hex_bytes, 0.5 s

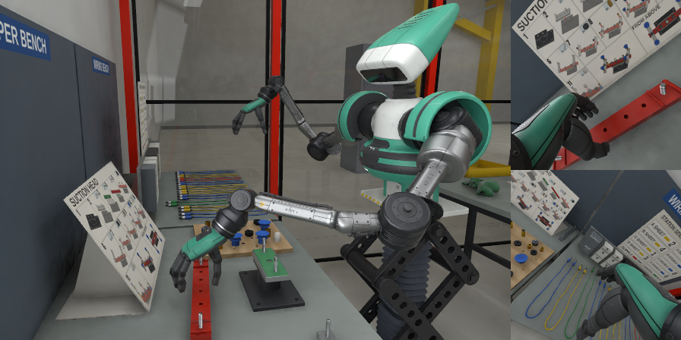R -18 158 1518, -1 100 0, -98 0 -22, 96, tips 15 -12 123, 21 106 124, 4 106 125, -13 107 122, -28 104 102. L -127 430 807, 0 100 0, 99 0 14, 58, tips 15 -11 125, 21 -83 126, 4 -84 125, -13 -84 122, -28 -86 109. Base. Camera 463, 0 20 98, 100 -1 0

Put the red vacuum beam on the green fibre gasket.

80080080080080080000080080080080080080080080080080080080080080080081C823976800800800671800800800800800800800800800800800800800800800800800800
